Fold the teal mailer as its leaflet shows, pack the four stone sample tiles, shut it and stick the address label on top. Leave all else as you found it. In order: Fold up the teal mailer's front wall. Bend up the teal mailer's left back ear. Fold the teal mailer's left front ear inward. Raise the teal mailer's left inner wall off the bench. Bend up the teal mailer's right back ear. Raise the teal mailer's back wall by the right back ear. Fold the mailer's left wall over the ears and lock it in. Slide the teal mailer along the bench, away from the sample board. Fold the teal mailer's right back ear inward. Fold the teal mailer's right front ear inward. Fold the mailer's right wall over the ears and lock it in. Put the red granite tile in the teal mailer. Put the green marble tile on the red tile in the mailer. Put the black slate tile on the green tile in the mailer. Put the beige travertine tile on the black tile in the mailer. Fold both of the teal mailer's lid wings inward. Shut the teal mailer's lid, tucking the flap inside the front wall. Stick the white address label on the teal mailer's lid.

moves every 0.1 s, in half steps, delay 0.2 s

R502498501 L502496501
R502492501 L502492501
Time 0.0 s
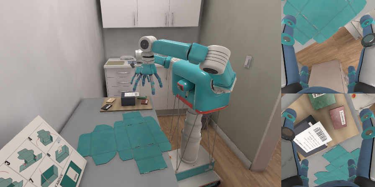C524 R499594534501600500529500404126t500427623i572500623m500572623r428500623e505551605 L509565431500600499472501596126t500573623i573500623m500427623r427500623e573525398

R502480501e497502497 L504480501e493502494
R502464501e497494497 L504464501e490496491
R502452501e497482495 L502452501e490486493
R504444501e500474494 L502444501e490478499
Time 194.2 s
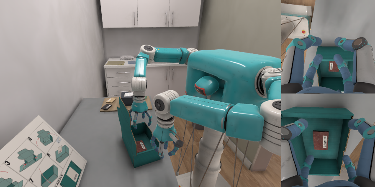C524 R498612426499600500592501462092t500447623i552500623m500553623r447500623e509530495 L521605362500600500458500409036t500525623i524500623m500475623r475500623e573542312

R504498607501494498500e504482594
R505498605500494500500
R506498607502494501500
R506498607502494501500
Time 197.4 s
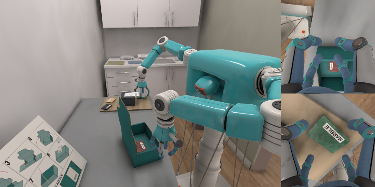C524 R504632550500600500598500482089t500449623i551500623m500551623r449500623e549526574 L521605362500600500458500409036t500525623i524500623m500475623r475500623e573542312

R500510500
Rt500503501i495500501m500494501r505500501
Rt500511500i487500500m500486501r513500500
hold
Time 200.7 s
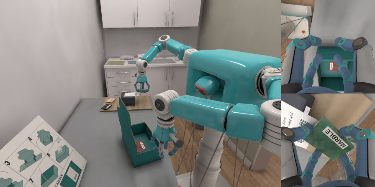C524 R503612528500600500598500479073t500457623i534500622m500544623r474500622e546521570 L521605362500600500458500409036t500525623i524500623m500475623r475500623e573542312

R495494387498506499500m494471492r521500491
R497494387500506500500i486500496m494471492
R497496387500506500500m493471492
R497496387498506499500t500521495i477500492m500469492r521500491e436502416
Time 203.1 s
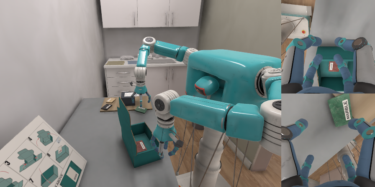C524 R500613484501599511600498506092t500447623i552500623m500553624r448500623e517523539 L521605362500600500458500409036t500525623i524500623m500475623r475500623e573542312

R500500523507478498500
R500500523506478500500e503494503
R501500521506480500500
R501500521507480498500
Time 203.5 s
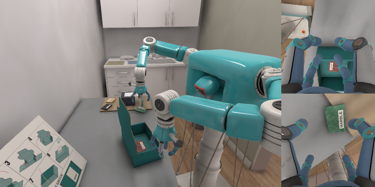C524 R500613489501599516597496522092t500447623i552500623m500553624r448500623e518523540 L521605362500600500458500409036t500525623i524500623m500475623r475500623e573542312

R502500515504484499500
R502498507
hold
hold
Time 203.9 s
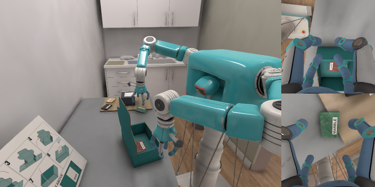C524 R500614492499598519594494534092t500447623i552500623m500553624r448500623e518522541 L521605362500600500458500409036t500525623i524500623m500475623r475500623e573542312

R502542509
R504584518
R505588518
R505568514
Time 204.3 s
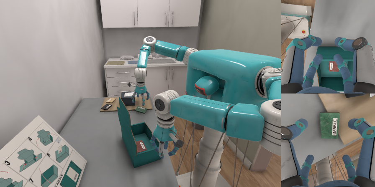C524 R500620494499598520594494534092t500447623i553500623m500553624r448500623e517528541 L521605362500600500458500409036t500525623i524500623m500475623r475500623e573542312

R504548509
R502534509502500501500e494516492
R501516504
R500502500
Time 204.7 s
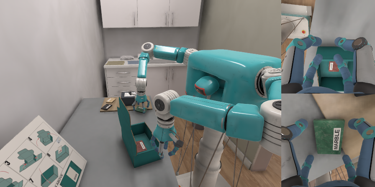C524 R501634496499598520594494534092t500447623i553500623m500553624r448500623e515535539 L521605362500600500458500409036t500525623i524500623m500475623r475500623e573542312

Rt500510500i492500500m500493500r508500500
Rt500513500i489500500m500489500r513500501
Ri489500500m500489500
Rt500506500i488500500m500488500r512500500
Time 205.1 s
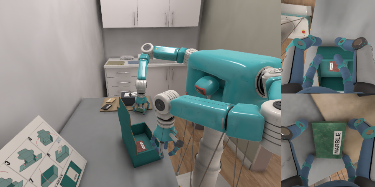C524 R501635497499598520594494534085t500452623i549500623m500551623r450500623e515535539 L521605362500600500458500409036t500525623i524500623m500475623r475500623e573542312

Rt500497500i499500500m500496500r500500499
Rt500507499i489500498m500489499r510500498
Rt500515497i478500496m500479497r521500495
Rt500521495i471500492m500471494r528500492
R499482502498500501500
R499454502494500500500i472500492
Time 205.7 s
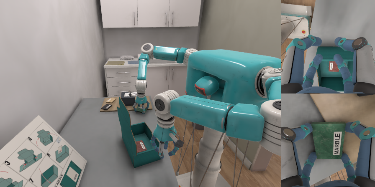C524 R501636497500598520594493534074t500458623i544500623m500546623r460500623e515535539 L521605362500600500458500409036t500525623i524500623m500475623r475500623e573542312

R502430501487500501500
R504422501484500500500
R503422503480500499500
R501422504477500500500
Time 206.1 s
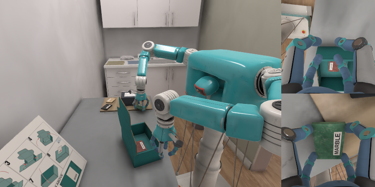C524 R501626497499599514594496534073t500459623i543500623m500545623r460500623e520528546 L521605362500600500458500409036t500525623i524500623m500475623r475500623e572542312

R501440504482500499500
R502470501
hold
hold
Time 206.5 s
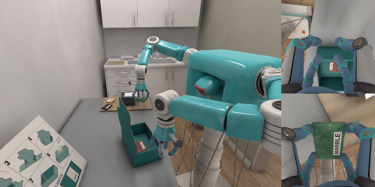C524 R501612497500600500594500534073t500459623i543500623m500545623r460500623e527523555 L521605362500600500458500409036t500525623i524500623m500475623r475500623e572542312

hold
R500496454500510500500e473496464
R498494406500522500500e448498426
R496494383500528500500e442504408
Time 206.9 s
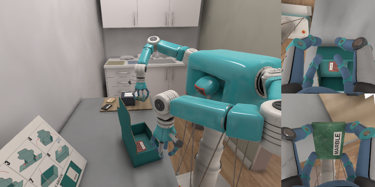C524 R501612496500600500594500533073t500459623i543500623m500545623r460500623e525522552 L521605362500600500458500409036t500525623i524500623m500475623r475500623e572542312

R498496385500528500500i472499493m501473494r526499492e450506408
R501494388498526501500i472499493m501473494r526499492e458504402
R501492388498526501500i472499493m501473494r526499492
R499494388500528500500i472499493m501473494r526499492
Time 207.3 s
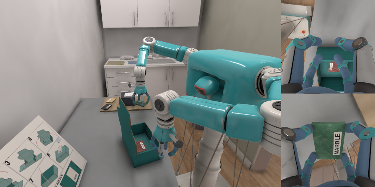C524 R500612472501600500599499514073t500459623i543500623m500545623r460500623e514523531 L521605362500600500458500409036t500525623i524500623m500475623r475500623e572542312

R497494387500528500500i472498493m501473494r526499492
R499494390500528500500i472498493m501473494r526498492
R499494388498526499500i472498493m501473494r526498492e495512397
R499494388498526499500i472498493m501473494r526498492e503510397
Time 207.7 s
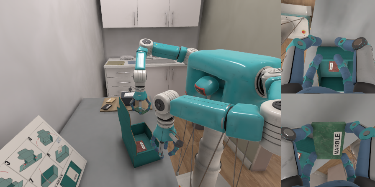C524 R499611447500600500600500494073t500459623i543500623m500545623r460500623e509526509 L521605362500600500458500409036t500525623i524500623m500475623r475500623e573542312

R499494388499528502500i472498493m501473494r526498492
R499494388499528502500i472498493m501473494r526498492
R498498392500526500500i472498493m501473494r526498492
R498514408498522499500i472498493m501473494r526498492
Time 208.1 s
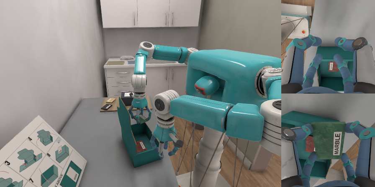C524 R498611423500600500596500473073t500459623i543500623m500545623r460500623e511530486 L521605362500600500458500409036t500525623i524500623m500475623r475500623e573542312

R498536429498518501500i472498493m501473494r526498492
R497562458499510502500i472498493m501473494r526498492e525552447
R496584482i472498493m501473494r526498493e520558464
R497580497i472498493m501473494r526498493e513556481
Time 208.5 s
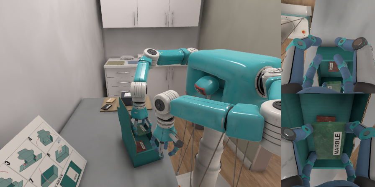C524 R498617404500600500591500459073t500459623i543500623m500545623r460500623e517540469 L521605362500600500458500409036t500525623i524500623m500475623r475500623e572542312

R498562499i472498493m501473494r526498493e511546489
R500538500i472498493m501473494r526498492e508530492
R502522501500502500500i472497493m501473494r526498492e506520493
R501508502i472497493m502473494r526497493e502508499
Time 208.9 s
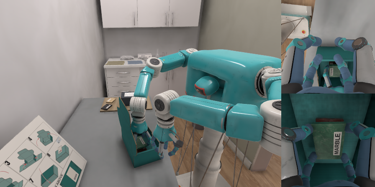C524 R497633403500600500591500459073t500459623i543500623m500545623r460500623e519550465 L521605362500600500458500409036t500525623i524500623m500475623r475500623e573542312

R501502502t500514497i479498495m501480496r520498495
R502498501t500505499i493499499m500493499r507499499
Rt500499500i501500500m500501500r499500500
R502496501t500498500i502500500m500502500r498500500
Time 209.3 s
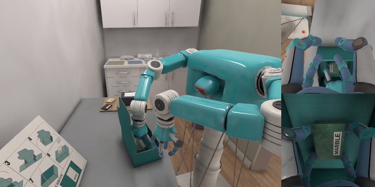C524 R497635403500600500591500458074t500458623i544500623m500546623r460500623e520551465 L521605362500600500458500409036t500525623i524500623m500475623r475500623e573542312

Rt500497500i503500500m500503500r497500500
R501494502t500496500i503500500m500504500r496500500
Rt500491500i507500500m500507500r490500500
R500494500t500493500
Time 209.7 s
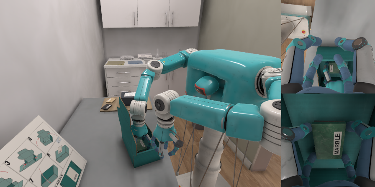C524 R497635403500600500591500458081t500455623i547500623m500549623r456500623e520551465 L521605362500600500458500409036t500525623i524500623m500475623r475500623e573542312

Rt500496500i503500500m500502500r494500500
Rm500498500r498500500
Ri499500500
R502490501
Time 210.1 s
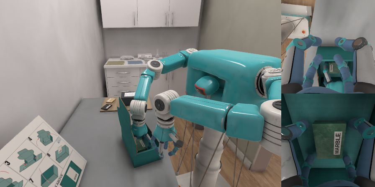C524 R497634403500600500591500458091t500448623i552500623m500553623r449500623e520551465 L521605362500600500458500409036t500525623i524500623m500475623r475500623e573542312

R502450501
R502408501
R504394501e487428517
R504406501e494436515
R502442501
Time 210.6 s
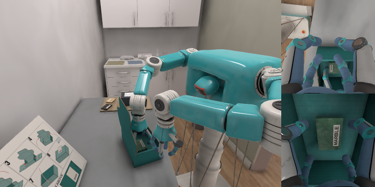C524 R497622403500600500591500458090t500449623i552500623m500552623r449500623e517541468 L521605362500600500458500409036t500525623i524500623m500475623r475500623e572542312

R502478501
hold
hold
B500500501
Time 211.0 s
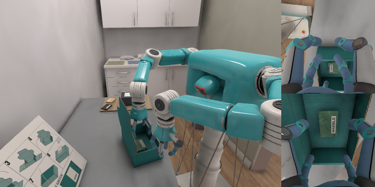C524 R497612403500600500591500458090t500449623i552500623m500552623r449500623e517536469 L521605362500600500458500409036t500525623i524500623m500475623r475500623e573542312

B499500509
B496500525
L504496499 B494500543
R507496498499498502500 B493501556
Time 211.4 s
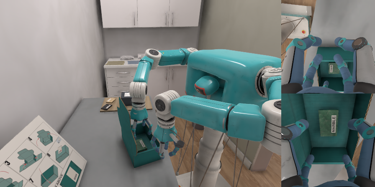C524 R498612400501600500592500460090t500449623i552500623m500552623r449500623e517536467 L523606360500600500461500408036t500525623i524500623m500475623r475500623e577542311

L503498499 B492503563
B491505567
R500498500 B492507566
L502496501 B493509559
